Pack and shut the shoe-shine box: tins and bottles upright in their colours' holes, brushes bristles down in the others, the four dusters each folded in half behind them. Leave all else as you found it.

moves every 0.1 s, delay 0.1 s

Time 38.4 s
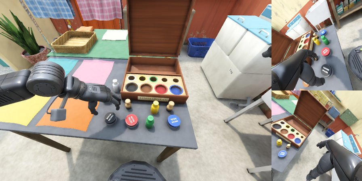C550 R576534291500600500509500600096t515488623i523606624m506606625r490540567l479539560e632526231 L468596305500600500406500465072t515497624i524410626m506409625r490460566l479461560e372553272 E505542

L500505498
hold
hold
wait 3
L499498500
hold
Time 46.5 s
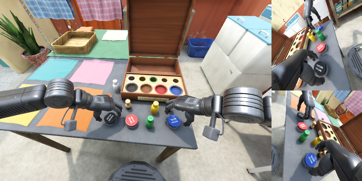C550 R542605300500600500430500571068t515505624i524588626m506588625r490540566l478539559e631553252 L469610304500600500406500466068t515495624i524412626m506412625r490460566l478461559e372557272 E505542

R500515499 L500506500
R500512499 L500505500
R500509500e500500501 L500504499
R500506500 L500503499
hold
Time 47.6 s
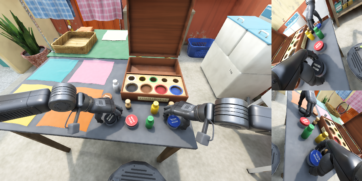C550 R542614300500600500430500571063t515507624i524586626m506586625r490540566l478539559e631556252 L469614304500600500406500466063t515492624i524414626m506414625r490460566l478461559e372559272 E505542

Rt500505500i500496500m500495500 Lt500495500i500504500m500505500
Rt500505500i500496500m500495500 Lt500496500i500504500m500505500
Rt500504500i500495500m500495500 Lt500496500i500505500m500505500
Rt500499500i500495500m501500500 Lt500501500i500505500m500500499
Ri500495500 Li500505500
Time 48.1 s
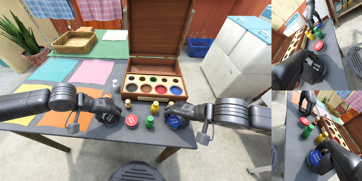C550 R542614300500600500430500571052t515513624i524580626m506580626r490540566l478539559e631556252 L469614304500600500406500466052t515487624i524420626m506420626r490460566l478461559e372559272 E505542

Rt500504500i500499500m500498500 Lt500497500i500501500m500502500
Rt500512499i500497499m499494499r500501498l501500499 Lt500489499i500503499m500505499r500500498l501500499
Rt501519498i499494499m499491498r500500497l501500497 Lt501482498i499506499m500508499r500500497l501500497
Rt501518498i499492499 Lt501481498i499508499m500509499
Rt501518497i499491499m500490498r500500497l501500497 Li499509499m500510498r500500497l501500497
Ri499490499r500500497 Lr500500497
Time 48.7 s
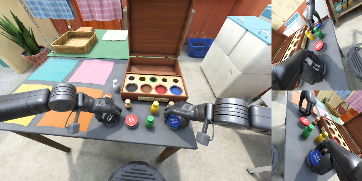C550 R542614300500600500430500571049t515514624i524579625m506579625r490540563l479539557e631556252 L469614304500600500406500466049t515485624i524422625m506421625r490460564l479461557e372559272 E505542

Rl500500498 Lr500500497l500500498
Rr500501497l500500498 Lt501482497r500500497l500500498
hold
R500498500i499491499r500501497l500501498 L500498500r500499497l500499498
R500496500 L500495500
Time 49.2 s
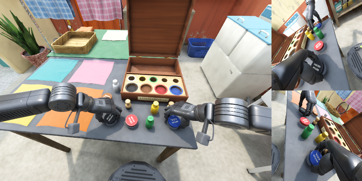C550 R542614300500600500430500571049t515514624i524578625m506578625r490540559l479540554e631556252 L469614304500600500406500466049t515486624i524422625m506421625r491460560l479461554e372559272 E505542

R500492500 L500491499
R500489499r500501499l500501499 L500488499r499499499l500499499
R500486498 L500484499500499500500
R500483499 L500480499
R500479500r500501499l500501499 L500476500500498500500r500499499l500499499
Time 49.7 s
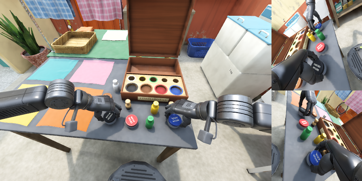C550 R542610300500600500430500571049t515514624i523578625m506578625r490541557l478541552e631554252 L469610304500600500406500466049t515486624i524422625m506421625r490459557l478459552e372557272 E505542

R500476499 L500472500e500488501
R500473500 L501470501500498500500e500487502
R501471502 L504469505500498500500e504487507
R502472508 L508474512500496500500e508492514
R504478515499501500500 L512484520500493500500e513494520
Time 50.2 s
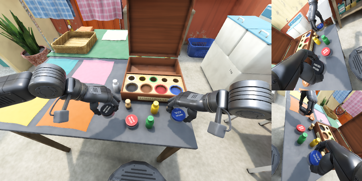C550 R542597301500600500430500571049t515514624i523578625m506578625r490542556l478542551e631549252 L469595306500600500407500463049t515486624i524422625m506421625r490458556l478458551e373552273 E505542

R505485522499503500500 L515492525500492500500
R507492527500503500500 L517496527500492500500
R507498529500503500500 L517498527500493500500
R507499528500503500500 L517499527501493500500
R507498528501503500500 L517499527501493500500
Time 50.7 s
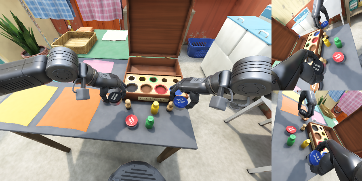C550 R545591312500600499433501574049t515514624i523578625m506578625r490542556l478542551e629547256 L477591318500600499413500451049t515486624i524422625m506421625r490458556l478458551e381550285 E505542

R507499527501503500500 L516499526501493500500
R507499528501503500500e494497511 L516498526501493500500
R507499527500503500500 L516499526500493500500e519496517
R507499526500504500500 L516499525500493500500
R506502524501504500500 L515500523501492500500
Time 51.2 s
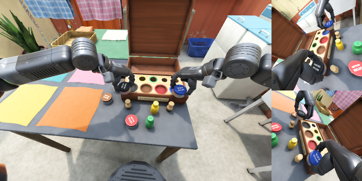C550 R549590328500600499437501578049t515514624i523578625m506578625r490542556l478542551e626546261 L486591333500600499420499440049t515486624i524422625m506421625r490458556l478458551e392549295 E505542

R504505520501503500500 L513504519501493500500
R503508514 L509508516
R502510508 L506510511
R501510504 L503511505
R500508501 L501509501
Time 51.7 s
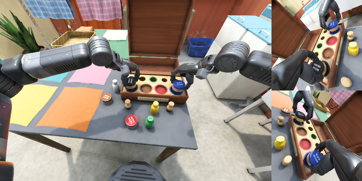C550 R551595338500600499440500580049t515514624i523578625m506578625r490542556l478542551e624548265 L493594343500600500426499433049t515486624i524422625m506421625r490458556l478458551e400550301 E505542

R499504499 L499505499
R499502499 L499502499
hold
hold
L500499499
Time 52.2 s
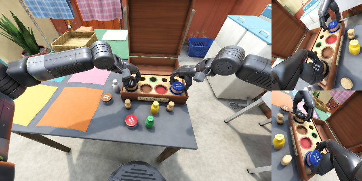C550 R551598338500600500440500580049t515514624i523578625m506578625r490542556l478542551e624549266 L493597344500600500426500433049t515486624i524422625m506421625r490458556l478458551e401552301 E505542

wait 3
R499498498 L499498498
hold
R499498499
hold
L500499499
hold
hold
R499500499 L499500499
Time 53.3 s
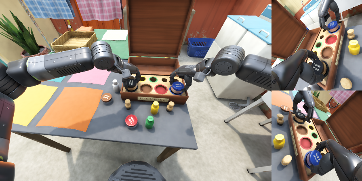C550 R551597338500600500440500580049t515514624i523578625m506578625r490542556l478542551e624549266 L493597344500600500426500433049t515486624i524422625m506421625r490458556l478458551e401552301 E505542

R499501500 L499502500
R499503500 L499503500
R499503500 L500503500
R500504499 L500504499
R500504499 L500504499
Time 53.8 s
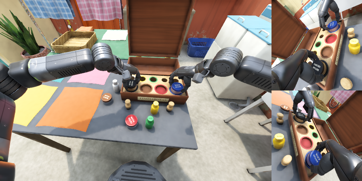C550 R551599339500600500440500580049t515514624i523578625m506578625r490542556l478542551e623550266 L493599344500600500426500433049t515486624i524422625m506421625r490458556l478458551e401553301 E505542

R500503499 L499504499
R499503499 L499503499
R499503499 L499503499
R499502499 L500502499
R500501499 L500502499
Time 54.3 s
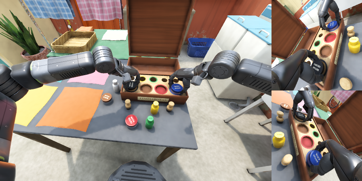C550 R551602338500600500440500580049t515514624i523578625m506578625r490542556l478542551e623551266 L493602344500600500426500433049t515486624i524422625m506421625r490458556l478458551e401554301 E505542

hold
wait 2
R499499499t500509499i499495499m501495499 Lt500491499i499504500m500505499
Rt500501500i500499500m500499500 Lt500499500i500500501m500501500
Rt500499500i500501500m500501500 Lt500501500i500499500m500499500
Rt500499500i500502500m500502500 L499501499500499500500t500501500i500498500m500498500
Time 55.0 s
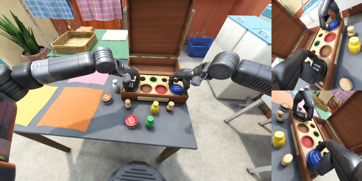C550 R551602339500600500440500580050t515513624i523578625m506578625r490542556l478542551e623551266 L493602344500600500426500433050t515487624i524422626m506421625r490458556l478458551e401554301 E505542

Rt500499500i500503500m500503500 Lt500501500i500497500m500497500
Rt500498500i500503500m500503500 Lt500502500i500496500m500497500
Rt500496500i500505500m500506500r500500503l501498502 Lt500505500i500493500m500496500r500501504l500501503
Rt500497500m500506500r500499504l500499503 Li500493500
Rt500499500m500505500r500498508l501498506 Li500494500r500503504l501502506
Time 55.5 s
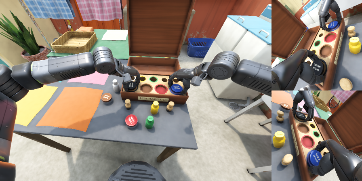C550 R551602339500600500440500580057t515510624i524583625m506582625r490542557l478542551e623551266 L493602344500600500426500432057t515489624i524418626m506417625r490458557l478458551e401555301 E505542

Rl500499504 Lr500501505l500501503
Ll500500503
Rr500500502l500500502 Lt500503499r500499503l500500502
Rr500500502 Lt500504500i500501500r500500502
Rm501500500 Li500502500r500500502
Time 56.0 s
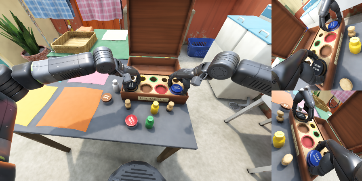C550 R551602338500600500440500580062t515509624i524585625m506587625r490540565l478540558e623551266 L493602344500600500426500432062t515491624i524412626m506415625r490460565l478460558e401554301 E505542

Rm501499500l500500501 Lt501503500l501500501
Li500502500
R500498499m500498500 L499499498i500502500
R500496499l501499501 L499497498m500500501l500501501
R499492499 L499494499i500502500e500494500
R499489499 L499489499
R499485499 L499485499
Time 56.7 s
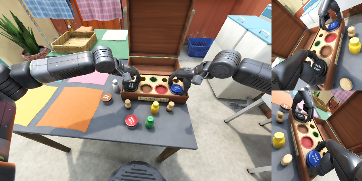C550 R551600338500600500440500580061t515509624i524585625m507585625r490540566l479539559e623551266 L493601344500600500426500432063t515493624i524415625m506415626r490460566l479461560e401554301 E505542

R499482499 L499483499t500499500m500500499
R497479498t500497500i500503500m500503500 L497480498t500501500i500496500m500496499
R492478494e498488502 L492477497
R485480489500499500500t500497500 L489480496500498500500m500497500
R477486484500498500500i500501500 L489488496500492500500
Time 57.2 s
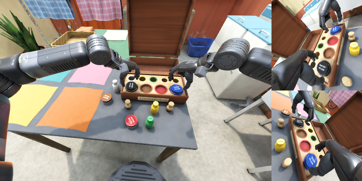C550 R549590337500600500440500580066t515506624i524587625m507587625r490540566l479539560e623547266 L491591343500600500427500432067t515494624i524412625m506412625r490460566l479461560e399549300 E505542

R472493481500498500500 L488494496500488500500
R469497479500498500500 L486497495500486500500
R467499478500498500500 L483498494500485500500
R466499478500497500500 L481499493500484500500
R468499478e486493515 L479500493500484500500e488495491
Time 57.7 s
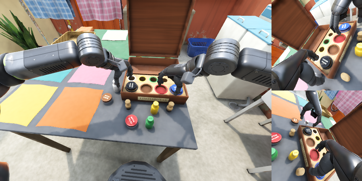C550 R533588327500600500437500578067t515505624i524588625m507588625r490540566l479539560e619544271 L483589341500600500445500416068t515494624i524412625m506411625r490460566l479461560e395547297 E505542

R468499478500498500500 L479500493500485500500
R467499478500497500500 L480499493500485500500
R467499478500497500500 L480499493500485500500
R468499478500498500500 L480500493500485500500
R468499477500498500500 L479500492500485501500
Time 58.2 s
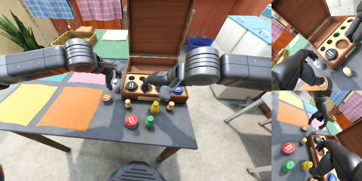C550 R516588315500600500434500575067t515505624i524588625m507588625r490540566l479539560e611541281 L472589338501600500471500404068t515494624i524412625m506411625r490460566l479461560e389546292 E505542

R468499477500498500500e474492519 L480500493500485501500
R468499478500498500500e472492519 L482501493500485500500
R469503479500497500500e471495518 L484505494500486500500
R471510480 L486510494500487500500
R479520484500498501500 L489517495499490501500
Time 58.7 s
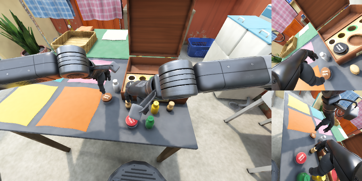C550 R498589304501600500431500572067t515505624i524588625m507588625r490540566l479539560e596538291 L462591335501600500499500400068t515494624i524412625m506411625r490460566l479461560e385546289 E505542

R490528491 L493525497499495501500
R497531496500500500500 L497529498500498500500
R500531498 L500529498e499511499
R501527499 L501525499500499500500e500508501
R501522499 L501521499
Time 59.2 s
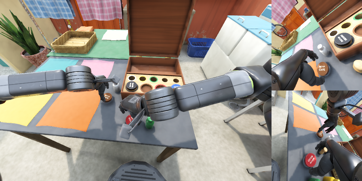C550 R494604301500600500430500571067t515505624i524588625m507588625r490540566l479539560e589547296 L460605334500600500506499400068t515494624i524412625m506411625r490460566l479461560e384552288 E505542

R501519499 L501518499
R501515499 L501514499
R501511499 L500510499501499500500
R501507499 L501507499
R501504499 L501504499
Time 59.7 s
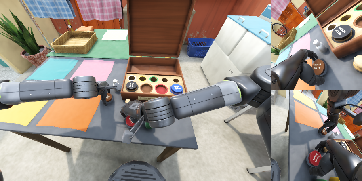C550 R494613301500600500430500571067t515505624i524588625m507588625r490540566l479539560e589554296 L459613334500600500508500400068t515494624i524412625m506411625r490460566l479461560e385556288 E505542

hold
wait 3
L501498499
R502499500 L502498499
hold
hold
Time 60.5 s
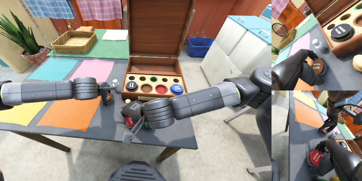C550 R494614301500600500430500571067t515505624i524588625m507588625r490540566l479539560e589555296 L460614334501600500508500400068t515494624i524412625m506411625r490460566l479461560e385557288 E505542

hold
Rt500505500i500495500m499495500 Lt500493500i500505500m500505500
hold
Rt500505500i500495500m500495500 Li500505500m500505500
Rt500505500i500495500m500495500 Lt500495500i500505500m500505500
Rt500504500i500495500m500495500 Lt500496500i500505500m500505500
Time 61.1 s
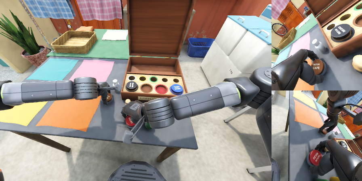C550 R494614301500600500430500571057t515510624i524583625m506583625r490540566l479539560e589555296 L460614334500600500508500400056t515488624i524417625m506417625r490460566l479461560e385557288 E505542

Rt500504500i500495500m500495500 Lt500496500i500505500m500505500
Rt500499500i500499500m501500500 Lt500498500i500501500m500501500
Rt501506500i500498500m500498500r500500499 Lt500491499i499503499m500503499r500500498l500500498
Rt501514499i500495500m500495499r500500497l500500498 Lt501484498i499506499m500506498r500500497l501500497
Rt501519497i499492499m499492498l501500497 Lt501482497i499508499m500508498r500500497
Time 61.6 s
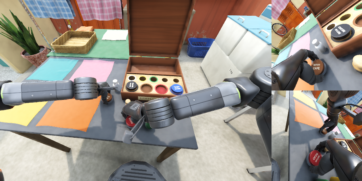C550 R494614301500600500430500571051t515513625i524579626m507580625r490540566l479539559e589555296 L460614334500600500508500400050t515485624i524420625m506420625r490460565l479461559e385557288 E505542

Rr500500497 Lt501482497i499509499m500509498r500500497l501499497
Rt501518497i499489498m500490498r500500497l501501497 Li499510499r500500497
Lr500500497l500500498
Ri499490499r500500497l500500498 Lm500509499r500500497l500500498
Rr500500497l500500498
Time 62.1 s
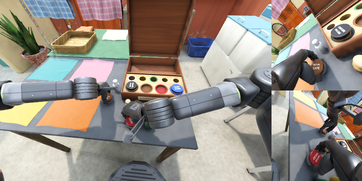C550 R494614301500600500430500571049t515514624i524578625m506579625r491540561l480540555e589555296 L460614334500600500508500400049t515484624i524421625m506420625r490460560l479460555e385557288 E505542

R501497499e500495500 L501498499r500499497l500499498
R501494499r499501498l500501498 L501497499500501500500
R500490499 L501496499
R500487499 L500495499500501500500r499499499l500499499
R501482499r500501498l500501499 L500495499500502501500
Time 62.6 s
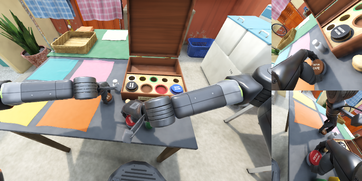C550 R494612301500600500430500571049t515514624i524578626m506579625r490541558l479540552e589553296 L460614334501600500507500400048t515484624i524421625m506421625r490459557l479459552e385557288 E505542

R501478499 L501495499
R501473499 L501493499500502500500r500498499l500499499
R501470499r500502499l500501499e501478498 L501492499500503500500
R502467500e503476496 L500492499500503500500
R504466502e506477494 L500491499500503500500
